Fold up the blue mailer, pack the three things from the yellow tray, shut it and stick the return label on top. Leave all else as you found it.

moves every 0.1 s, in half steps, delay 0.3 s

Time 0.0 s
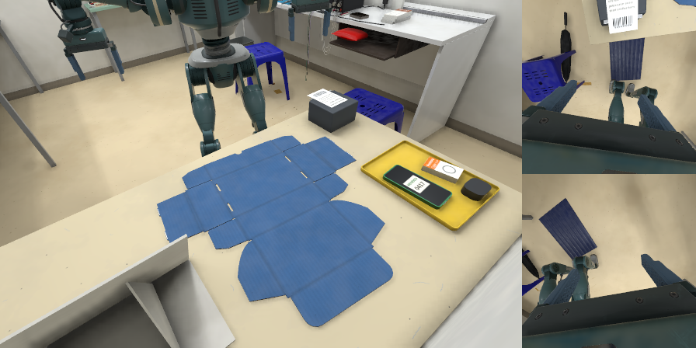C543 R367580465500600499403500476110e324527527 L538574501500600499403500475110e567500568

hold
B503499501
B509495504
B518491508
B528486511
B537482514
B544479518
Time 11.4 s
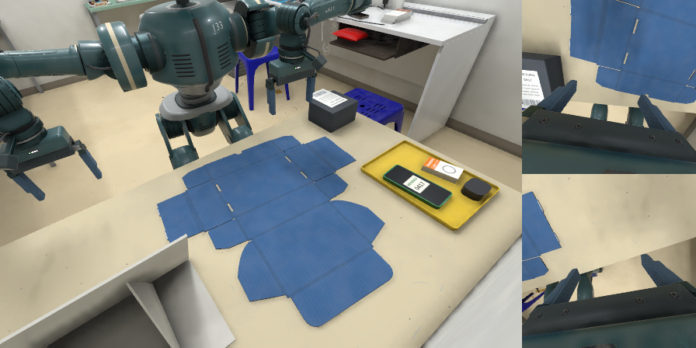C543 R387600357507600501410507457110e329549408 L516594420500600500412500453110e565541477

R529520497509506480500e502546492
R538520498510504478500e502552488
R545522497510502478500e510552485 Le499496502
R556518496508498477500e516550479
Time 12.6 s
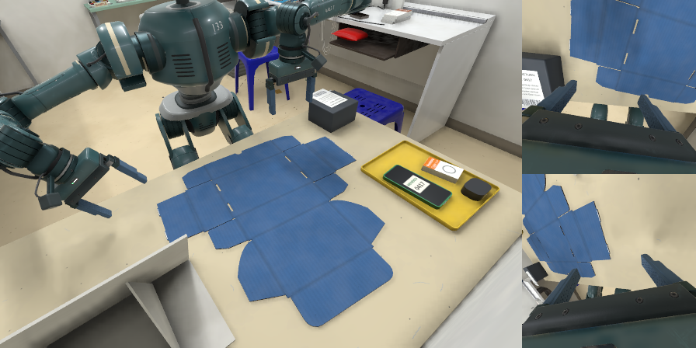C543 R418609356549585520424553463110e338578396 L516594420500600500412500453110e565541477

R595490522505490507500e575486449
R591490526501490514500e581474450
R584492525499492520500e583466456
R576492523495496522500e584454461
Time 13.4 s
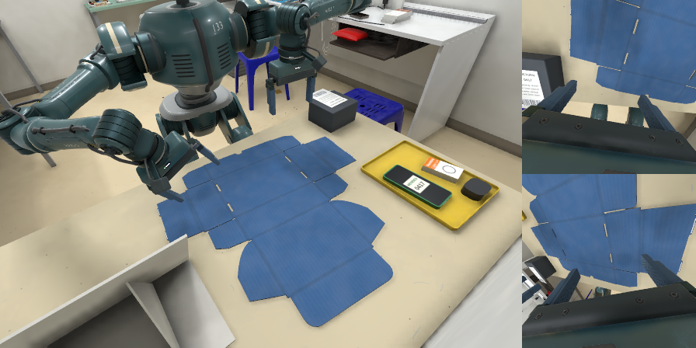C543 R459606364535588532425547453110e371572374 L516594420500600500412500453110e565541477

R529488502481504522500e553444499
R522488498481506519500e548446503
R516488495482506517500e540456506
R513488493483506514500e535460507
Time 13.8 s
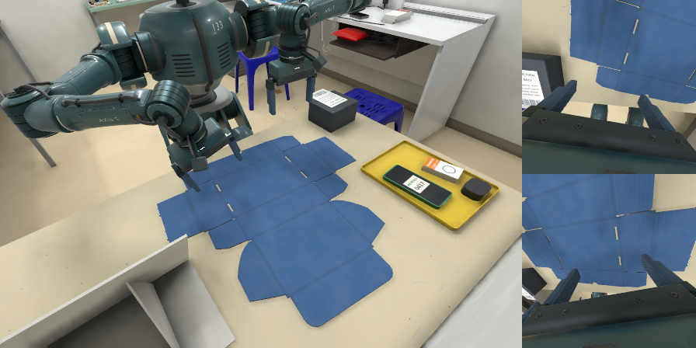C543 R470603367517596521417526450110e387559370 L516594420500600500412500453110e565540477

R510490494485504510500e528464508
R507490495489504508500e521474507
R503492495492502507500e513484505
Re505490503
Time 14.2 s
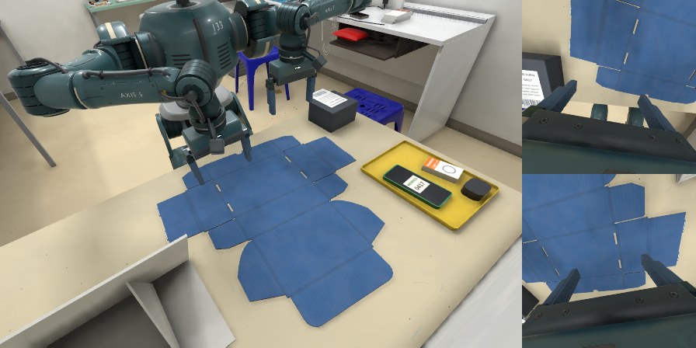C543 R474601366505600507413507451110e396549372 L516594420500600500412500453110e565541477

hold
hold
R502520501500500500460 L487506502500516500460
R502544501 L473514504500536500460
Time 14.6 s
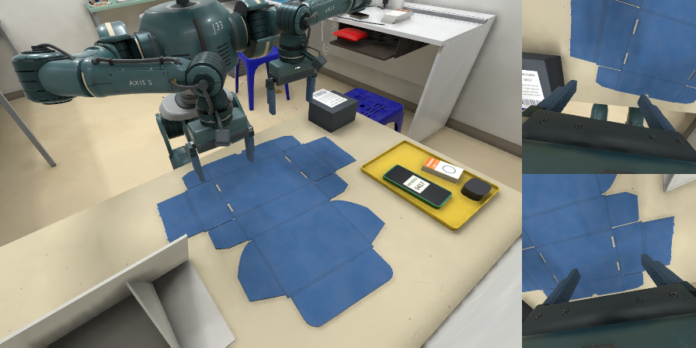C543 R475599365500600500412500453110e400544373 L516594420500600500412500453110e565540477

R499570502 L459522505500554500460
R499584502 L446526507500570500460
R499574502 L442530507500576500460e482508457
R502554501 L442530507499576502460e482508458
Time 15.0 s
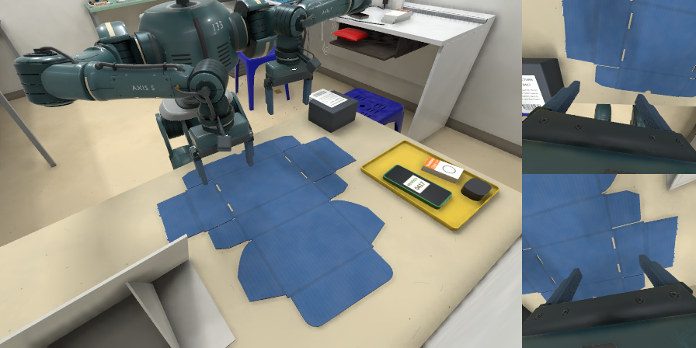C543 R475604365500600500412500453099e400547372 L513596421500600500406500465095e564541476

R500528500 L441528509499576502460
L439528508499576502460
L442530507500576500460
L443532508500576500460
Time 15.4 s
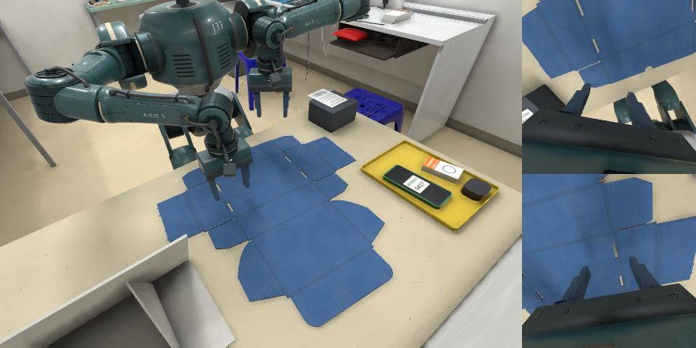C543 R475619365500600500412500453070e400554371 L501602422500600500402500519059e561543467

L446536507499572502500e470518454
L452542506499562502500e472516460
L473550504500538500500e481524472
L490550501
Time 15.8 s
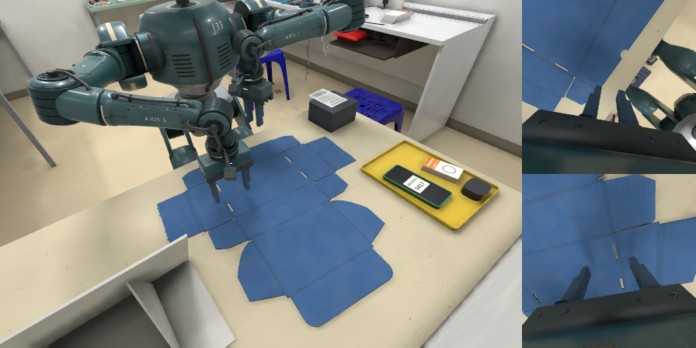C543 R475620365500600500412500453070e400555371 L488609424500600500429500570023e555548456

L499530502
L500510500
hold
hold
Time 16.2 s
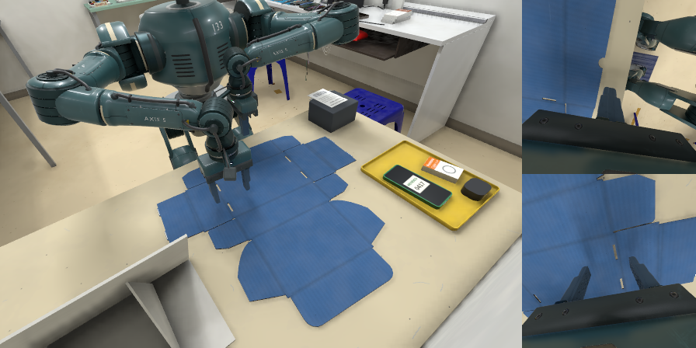C543 R475620365500600500412500453070e400555371 L481619425500600500454500589000e551553449

R504520502 L496514498
R505538503 L492530498
R504538502e507514499 L494532499
R500528500e504504500 L497524501
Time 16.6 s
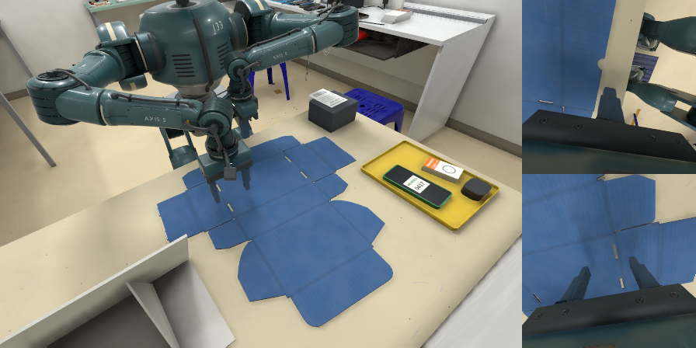C543 R475620365500600500412500453070e400555371 L481620425500600500453500588000e551553449

R500524500e504504500 L500522500
R500524500e503514499 L500520500
R500526500e498514499 L501514498
hold
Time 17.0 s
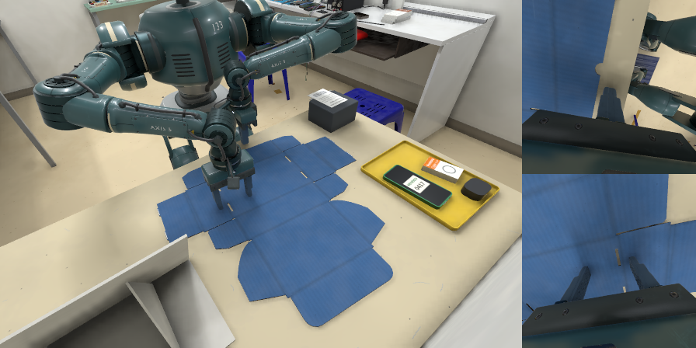C543 R475627365500600500412500453070e402557371 L480626425500600500453500588000e550557447

hold
L500506496
L500510496
hold
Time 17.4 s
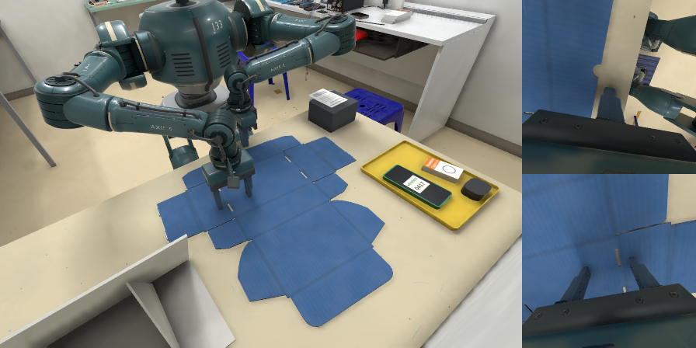C543 R475627365500600499412500453070e402557371 L480629425500600500453500588000e550558447

hold
L506508489
L508506481
L511504474
L512504477
L509504482
L506502489
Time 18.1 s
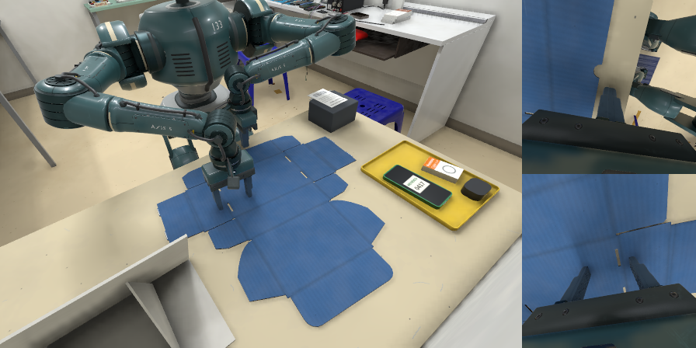C543 R475627365500600499412500453070e402557371 L480629424500600500453500588000e550559447

L505500491
L505498491
L504494493
L502490492
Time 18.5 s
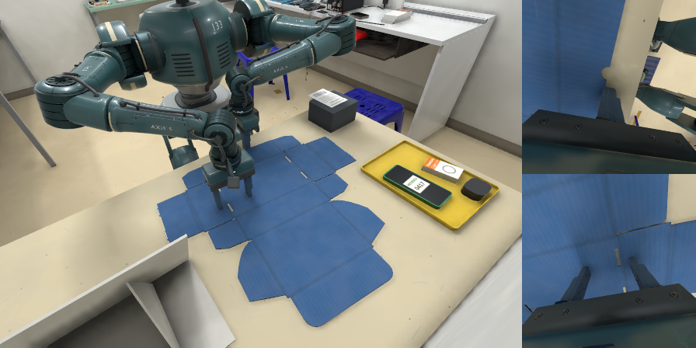C543 R475627365500600499412500453070e402557371 L481629422500600501453499588000e550559447

L502484492
L503480490
L504476488
L504474488
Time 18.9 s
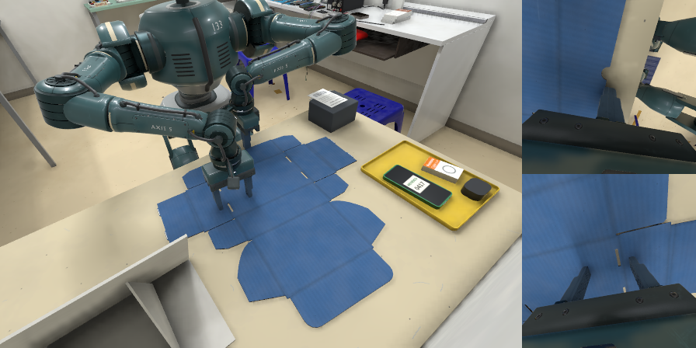C543 R476627365500600499412500453070e402557371 L481628422500600501453499588000e550558447

L505474487
L504478488
L495500509
L487524525
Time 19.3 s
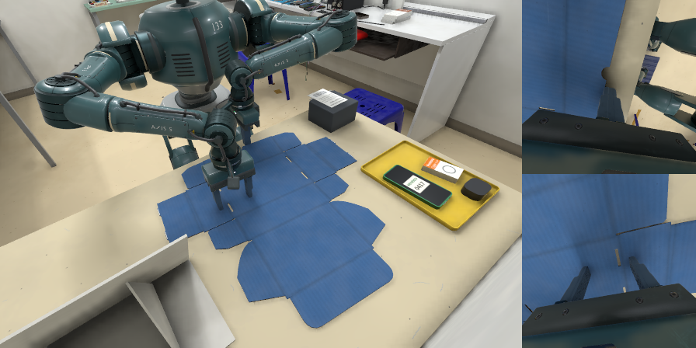C543 R476627365500600499411500454070e402557371 L482623421500600501453499588000e551556448

L489538521
L497538505
L504526493e499510497
L509504484e499492502
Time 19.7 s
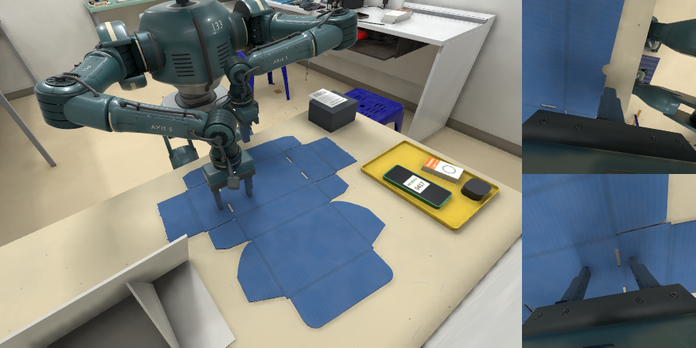C543 R476627365500600499411500454070e402557371 L481623423500600500453500588000e550556448

L512468477e505480507
L516436470e507466513
L524434456
L531452442
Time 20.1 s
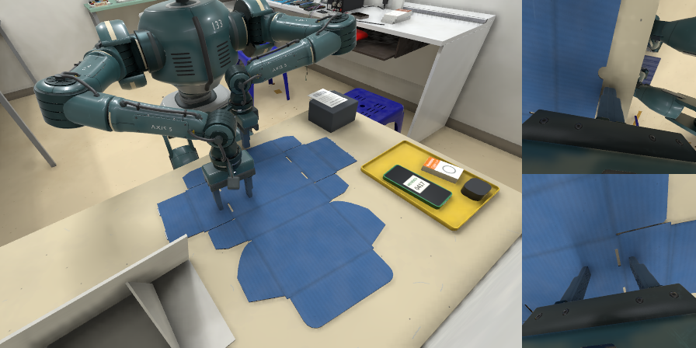C543 R476627365500600499411500454070e402557371 L481628422500600500453500588000e550557447

L538472430
L540492426
L538522430
L533540438
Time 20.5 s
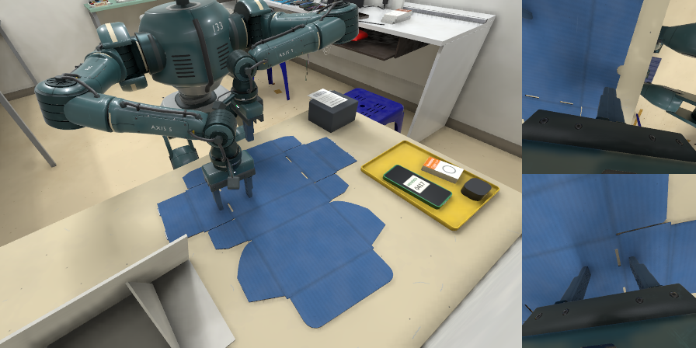C543 R476627365500600499411500454070e402558371 L486615413500600500453500588000e551552450

L520532463
L506510492e500496500
L499484536
L502468572
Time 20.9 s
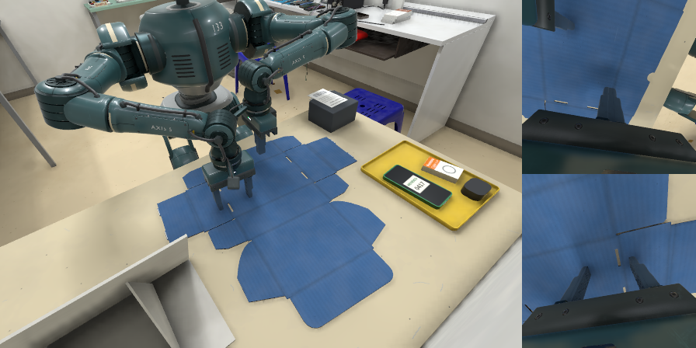C543 R476627365500600499411500454070e402558371 L494618399500600501453499588000e550555448

L518478589
L533498590
L545520585
L555534575e549514583
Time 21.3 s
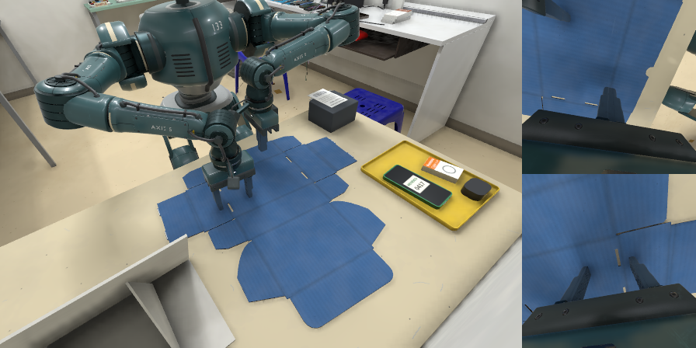C543 R476627365500600499411500454070e402557371 L495615405500600500453500588000e553553452

L562548563e543520584
L559552547
L536536526
L512514507500500500500
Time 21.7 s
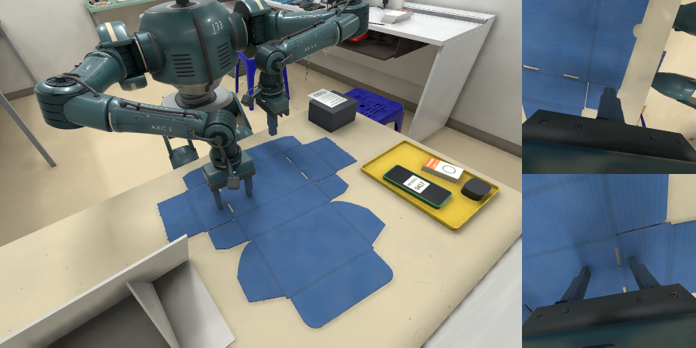C543 R476627365500600499411500454070e402557371 L504618424500600499453501588000e564554468

L503502499
hold
L496498503
L476488519
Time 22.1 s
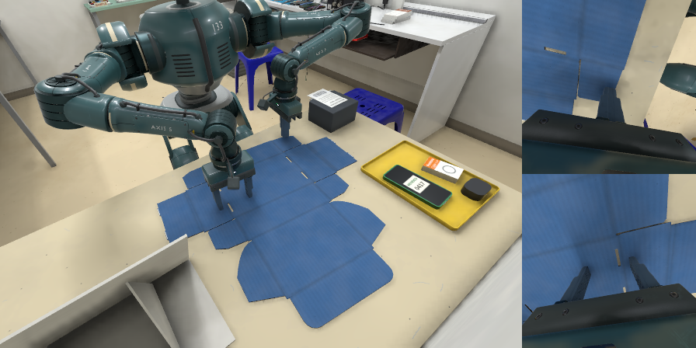C543 R476627365500600499411500454070e402557371 L512625431500600499453501588000e569558479

L452478534
L436484518
L427498488
L425508466502502501500e458494409
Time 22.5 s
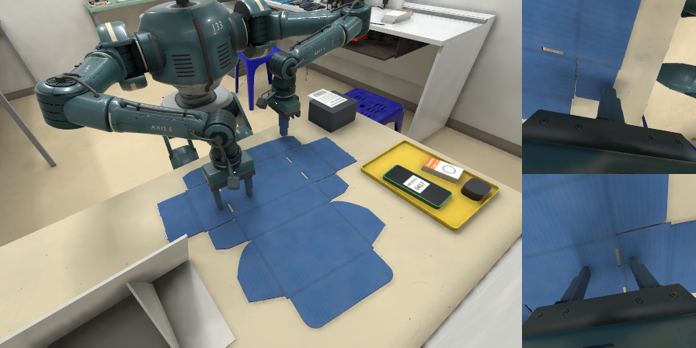C543 R476627365500600499411500454070e402557371 L510624433500600499453501588000e569557479

L426512460
L429514459
L433514460
L460518474
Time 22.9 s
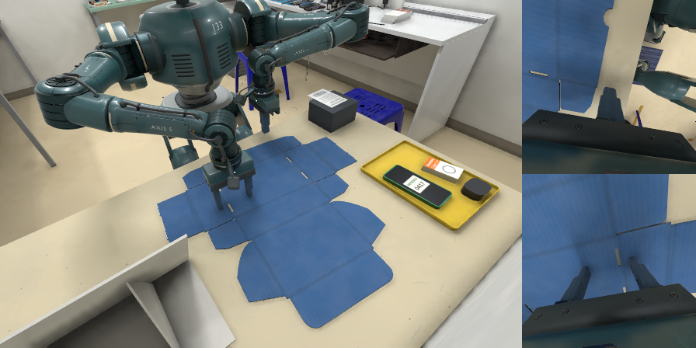C543 R476627365500600499411500454070e402558371 L495623432500600499454501589000e562556464

L487522491
L501524498
L503522499
hold
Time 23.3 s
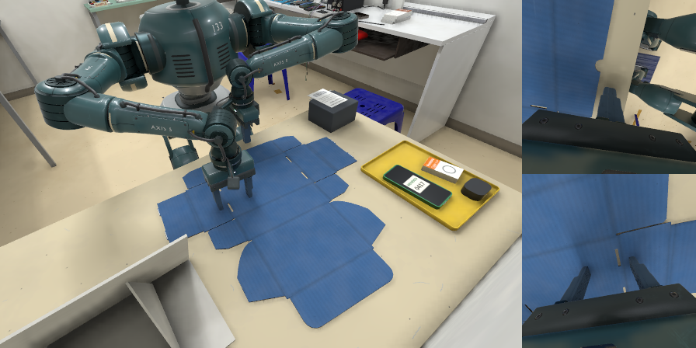C543 R476627365500600499411500454070e402558371 L481626425500600500454500589000e551558449

hold
L505508491
L508508486
L511508479
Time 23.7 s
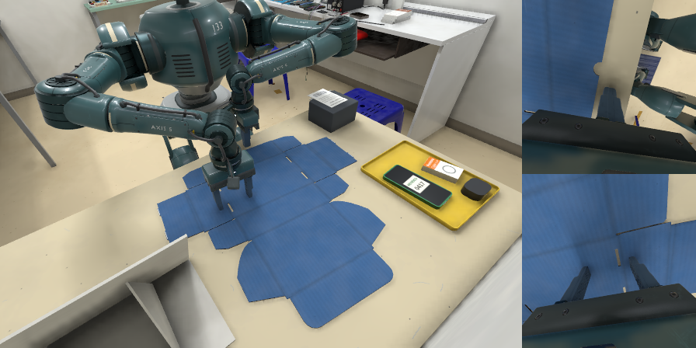C543 R476627365500600499411500454070e402558371 L481629425500600499454501589000e551560448

L513508475
L510506481
L508504486
L505502491
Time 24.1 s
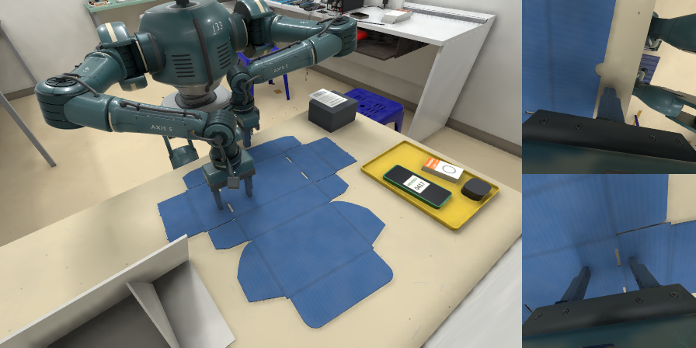C543 R476627365500600499411500454070e402558371 L482629424500600500454499589000e551560449

L504500493
L504496493
L504492493
L505486491
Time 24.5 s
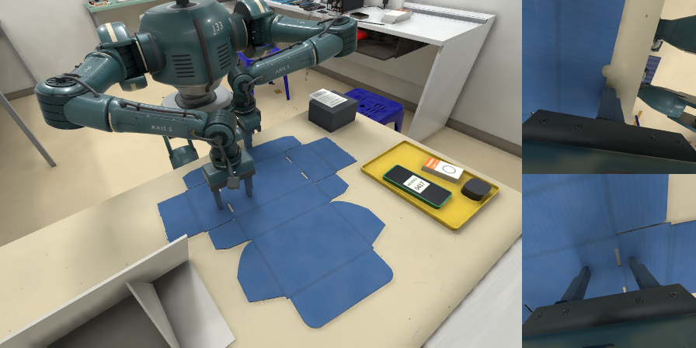C543 R476627365500600499411500454070e402558371 L482629422500600500454500589000e551560449

L505480491
L506476489
L506476489
L507474488
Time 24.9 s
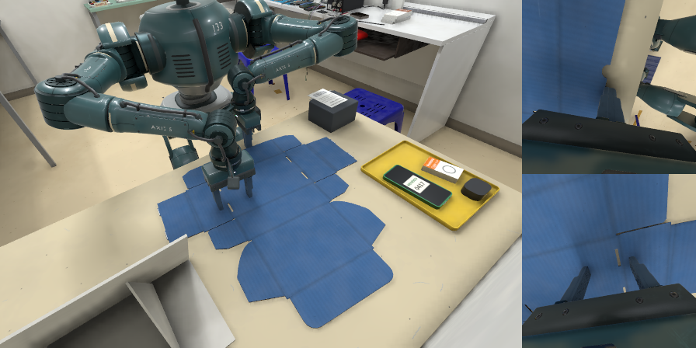C543 R476627365500600499411500454070e402558371 L482627422500600501454499589000e552559449

L506478489
L497498505e500492500
L489520521e494500494
L490538519
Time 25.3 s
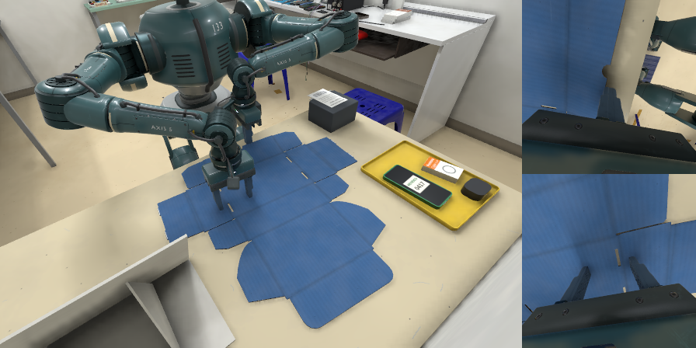C543 R476627365500600499411500454070e402558371 L483622421500600501454499589000e552557449

L498540504
L505524491
L508502486
L511468479
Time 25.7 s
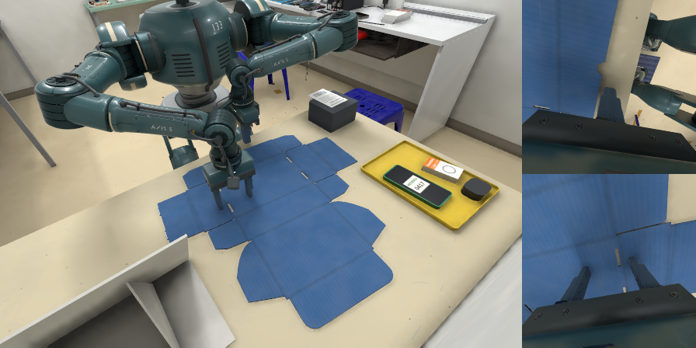C543 R476627365500600499411500454070e402557371 L481626424500600500454500589000e551557449

L516438470
L525436454
L532450440
L537472431
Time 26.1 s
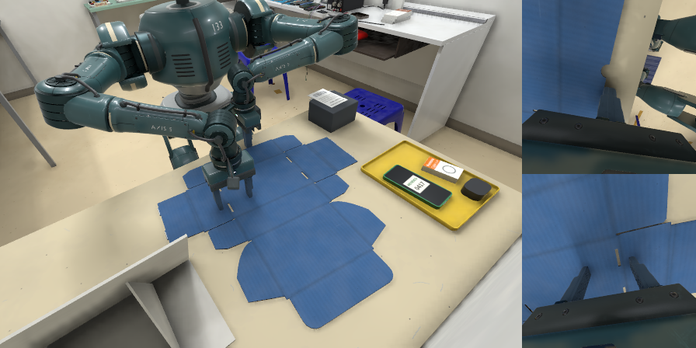C543 R476627365500600499411500454070e402557371 L483625421500600500454500589000e552558449

L537494427
L536520429e492510489
L531538437e490518485
L520532463e495512493
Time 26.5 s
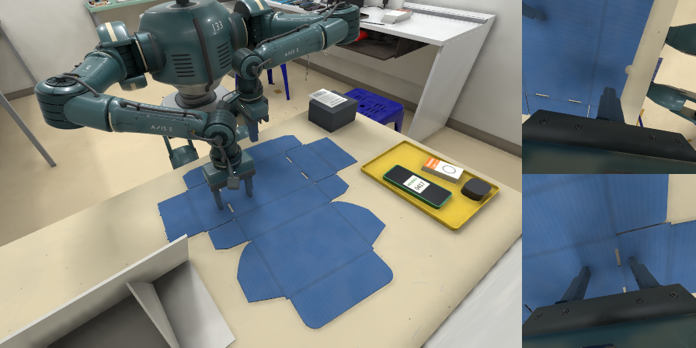C543 R476627365500600499411500454070e402557371 L489614410500600500454500589000e552553451

L508510493e500502500
L502482535
L502468572
L515480590
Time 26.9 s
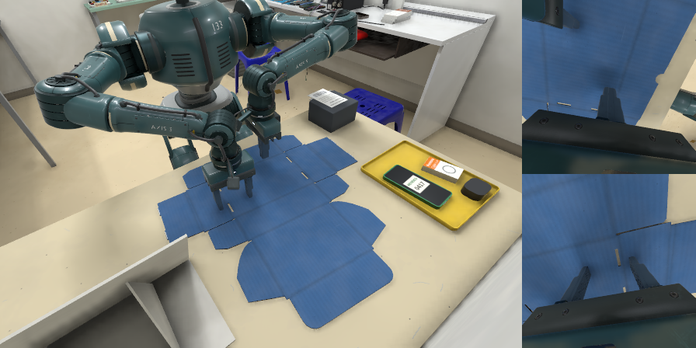C543 R476627365500600499411500454070e402557371 L496619398500600500454500589000e551556448

L532500592
L548520585
L558534574e544510583
L562548563e540518585
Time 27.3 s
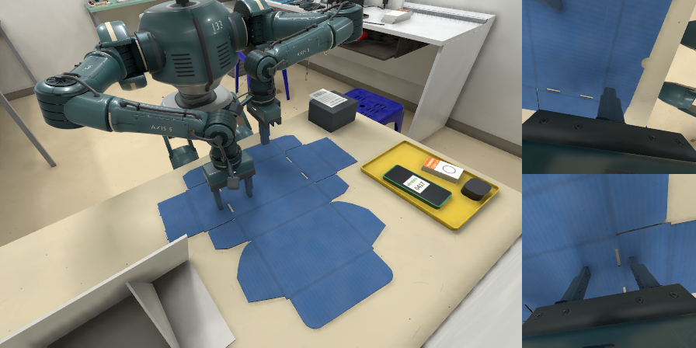C543 R476627365500600499411500454070e402557371 L497615411500600499454501589000e557553456

L559552547
L538536527
hold
L501502498
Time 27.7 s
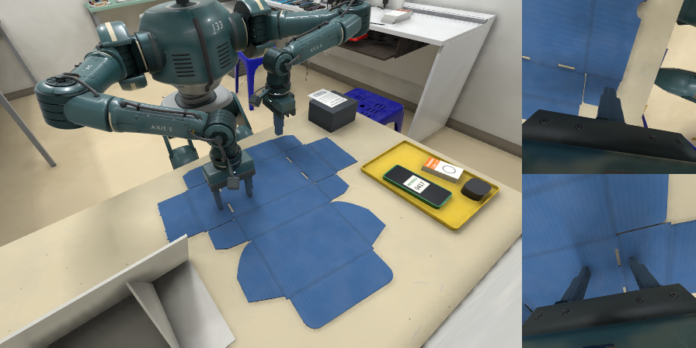C543 R476627365500600499411500454070e402557371 L509621427500600499454501589000e567556474

hold
hold
hold
L502502496
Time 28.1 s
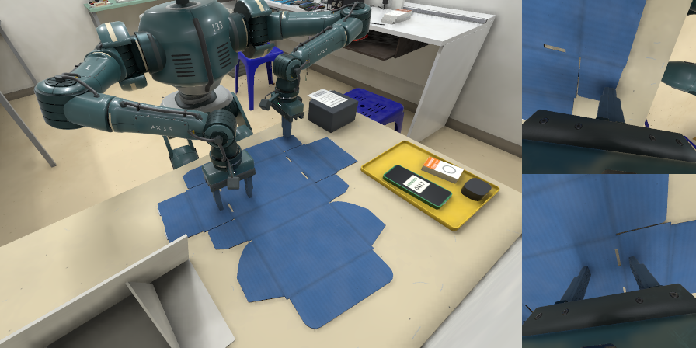C543 R476627365500600499411500454070e402557371 L513626431500600500454500589000e569559480

hold
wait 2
L474488518
L446476532
L431482515
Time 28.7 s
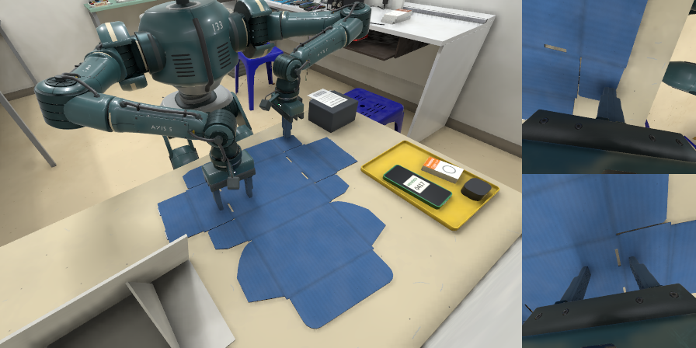C543 R476627365500600499411500454070e402557371 L514626431500600500454500589000e569559480

L425496487
L424508468
L426512460e449500409
L427514458e445500416
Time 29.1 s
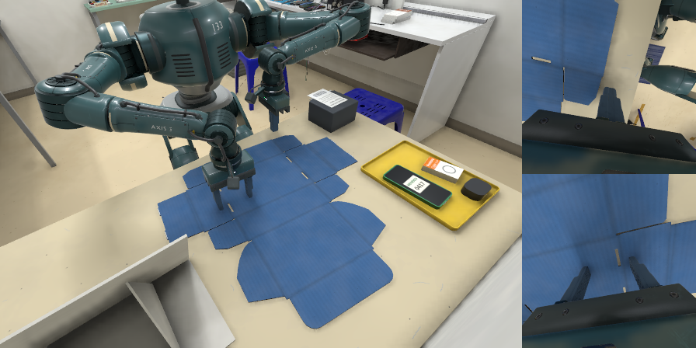C543 R476627365500600499411500454070e402557371 L502622434500600499454501589000e567557474

L432514461
L459518476
L488522489
L501524498
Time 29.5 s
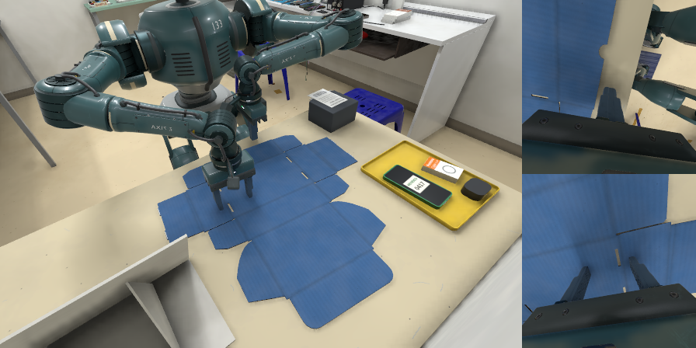C543 R476627365500600499411500454070e402557371 L485625426500600500454500589000e556557454

L501522498
L501514498
hold
hold
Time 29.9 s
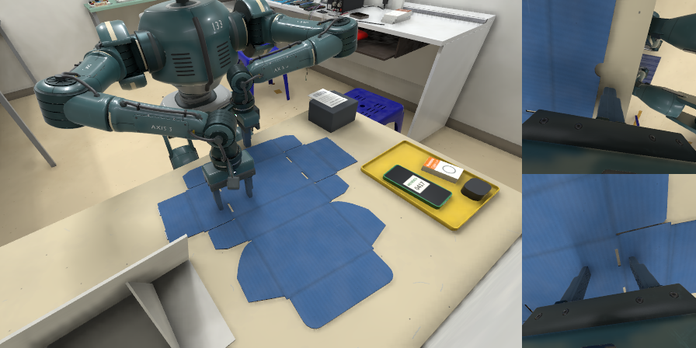C543 R476627365500600499411500454070e402557371 L482629424500600500454500589000e552560449

L505510491
L506508485
L510508478
L511508476
L510508481
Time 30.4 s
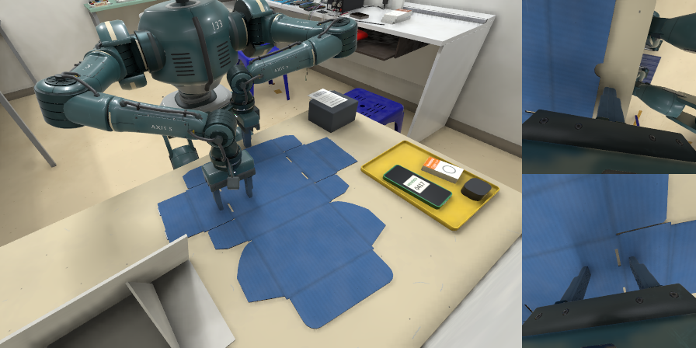C543 R476627365500600499411500454070e402557371 L482629424500600500454500589000e552561449

L508506486
L506504489
L506502489
L506498489
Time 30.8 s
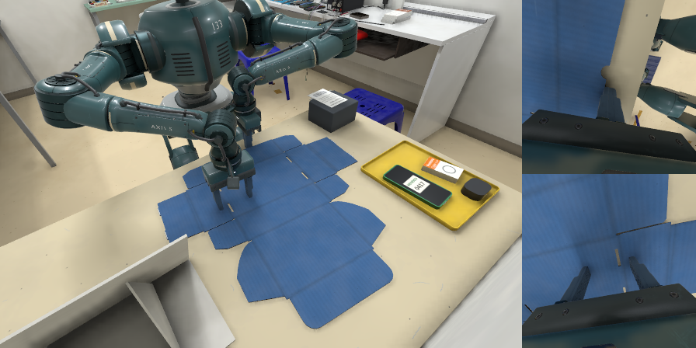C543 R476627365500600499411500454070e402557371 L483629422500600501454499589000e552561449

L506492489
L506486489
L506482489
L506478489
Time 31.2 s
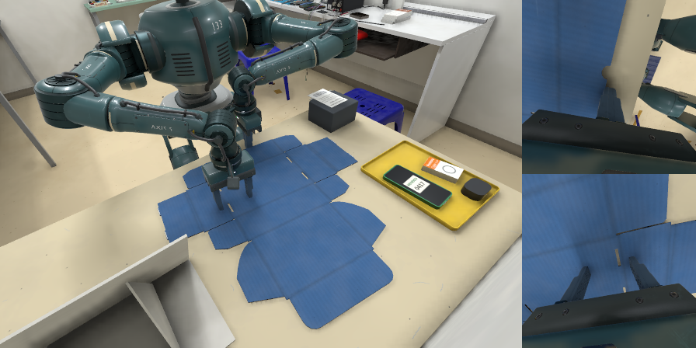C543 R476627365500600499411500454070e402557371 L483628422500600501454499589000e552561449

L507476488
L507474488
L506478489
L497498505
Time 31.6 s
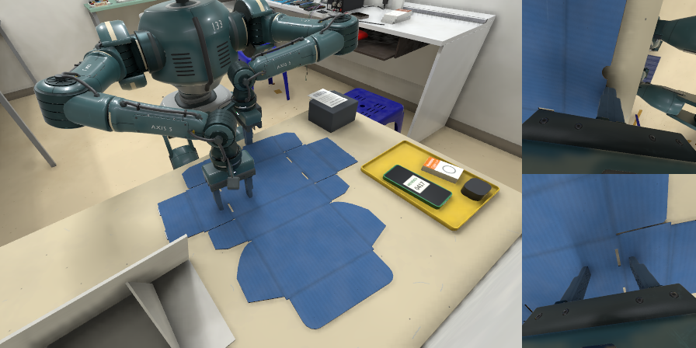C543 R476627365500600499411500454070e402557371 L483624421500600501454499589000e552559449

L489520521
L491536518
L497540505e494516494
L504526493
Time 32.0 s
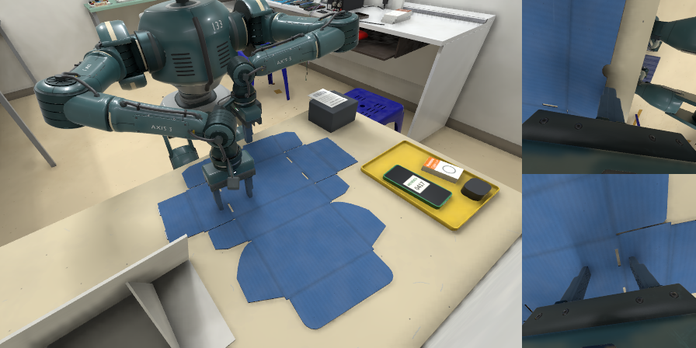C543 R476627365500600499411500454070e402557371 L483623422500600500454500589000e552557450

L509502484
L511466474
L514438469
L525436450
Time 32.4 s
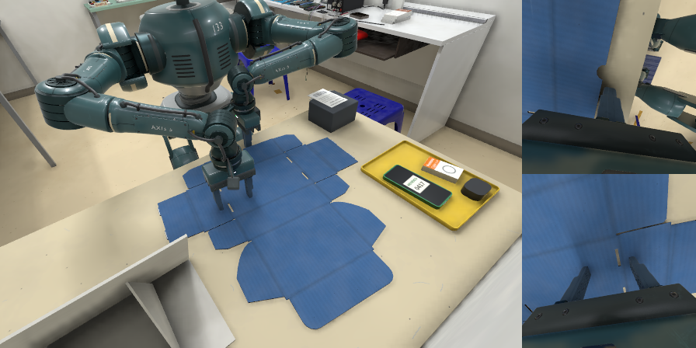C543 R476627365500600499411500454070e402558371 L482629423500600500454500589000e552560449

L533448434
R497526505 L538468421
L542496414e493498492
L541530420e492510489
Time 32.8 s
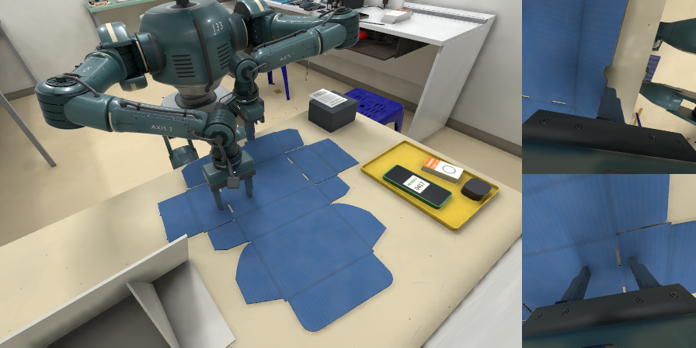C543 R476627365500600499411499454070e402558371 L486617416500600501454499589000e552555450

L535544435
L524534460
L511514492
L504488534
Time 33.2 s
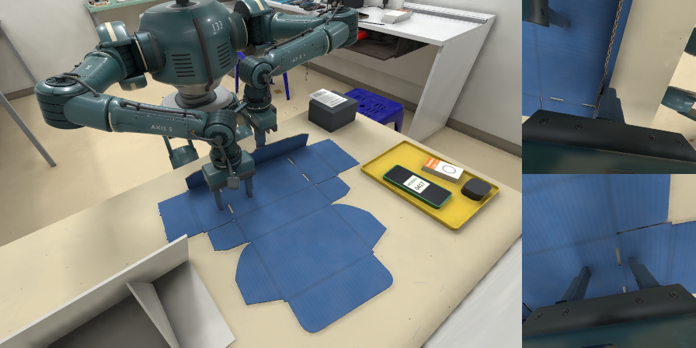C543 R476627365500600499411500454070e402557371 L494616400499600500454500589000e551554449

L507472572
L520482590
L534500593
L548518585
